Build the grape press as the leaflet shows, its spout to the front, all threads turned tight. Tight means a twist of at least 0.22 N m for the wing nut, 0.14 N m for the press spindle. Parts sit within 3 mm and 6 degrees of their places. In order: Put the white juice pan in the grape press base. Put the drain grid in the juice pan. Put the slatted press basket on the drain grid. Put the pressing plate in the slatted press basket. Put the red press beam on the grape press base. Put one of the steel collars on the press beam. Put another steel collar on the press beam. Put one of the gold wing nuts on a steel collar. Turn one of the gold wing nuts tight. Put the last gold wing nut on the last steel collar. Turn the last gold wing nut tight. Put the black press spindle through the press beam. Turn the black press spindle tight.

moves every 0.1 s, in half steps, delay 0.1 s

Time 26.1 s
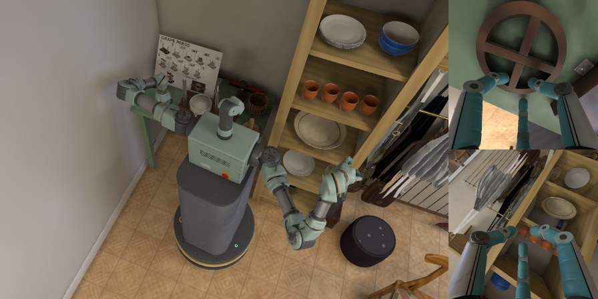C557 R647798428559556559425511565030t500477647i520511647m480511647e595826365 L431922602500600500572500569044t500518646i531482647m469482647e396830551

L500448500t500499501
L500434500
L500434500
L499444497
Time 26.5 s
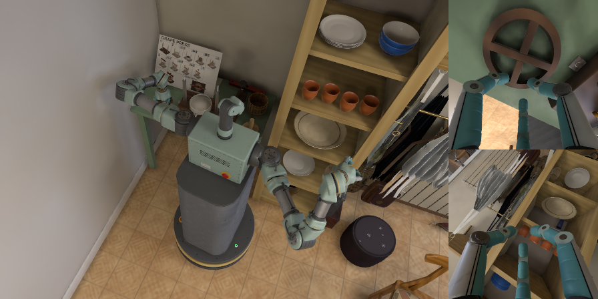C557 R647798428559556559425511565030t500477647i520511647m480511647e595826365 L431916602500600500572500570043t500517647i531482647m469482647e394829549

L499458497
L501472498
L501482498
hold
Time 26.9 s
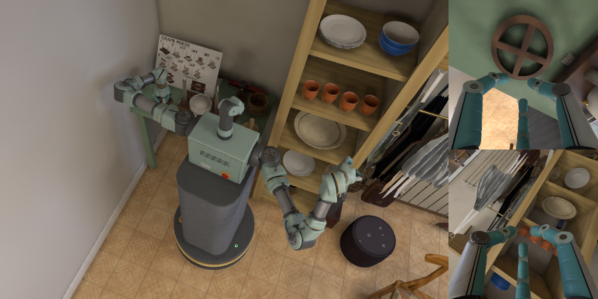C557 R647798428559556559425511565030t500477647i520511647m480511647e595826365 L431909602500600500572500569043t500517647i531482647m469482647e393828547

hold
hold
hold
L499482511500502500500t500516500i498502500m503501500
L498470523500504500500t500518500i500501500m501500500
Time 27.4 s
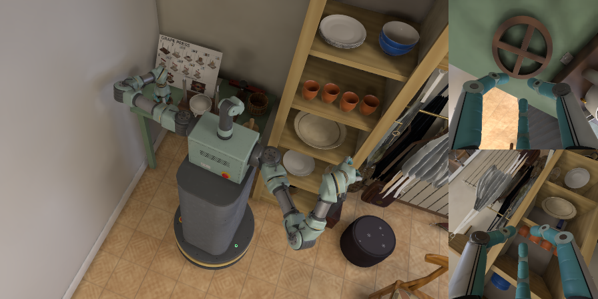C557 R647798428559556559425511565030t500477647i520511647m480511647e595826365 L431908602500600500572500569043t500517647i531482647m469482647e393828547

L498464552501508498500
L495472573500512500500
L496490575500514500500
L497508560500512500500
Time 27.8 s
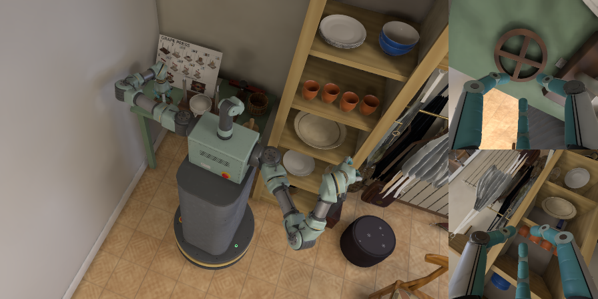C557 R647798428559556559425511565030t500477647i520511647m480511647e595826365 L430904608500600500574500567053t500534647i530483647m470482647e395827550

L499518537
L499520517
L498516504
L501512498
